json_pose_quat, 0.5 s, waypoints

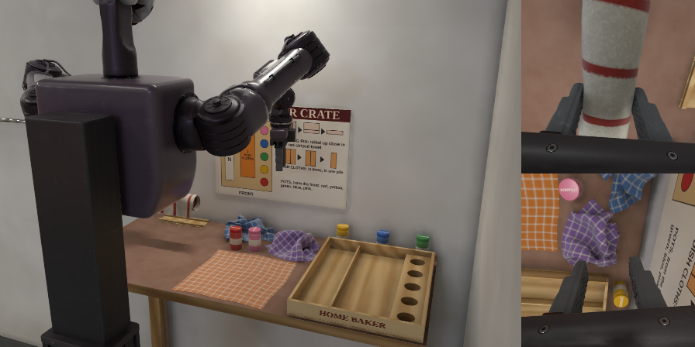R 585 -169 262, 1 0 -100, 98 18 1, 40. L 449 221 162, 0 0 -100, 100 -1 0, 46. Base. Camera -828 -661 672, 89 35 -28, 37 -93 0
{"right": {"position": [0.585, -0.169, 0.262], "rotation": [0.004, 0.642, 0.767, 0.001], "gripper": 0.040}, "left": {"position": [0.449, 0.221, 0.162], "rotation": [0.000, 0.710, 0.704, 0.001], "gripper": 0.046}, "base": [0.000, 0.000, 0.000]}

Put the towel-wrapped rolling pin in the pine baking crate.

{"right": {"position": [0.585, -0.167, 0.262], "rotation": [0.004, 0.642, 0.767, 0.000]}, "left": {"position": [0.449, 0.223, 0.162], "gripper": 0.038}, "base": [-0.002, -0.033, -0.022]}
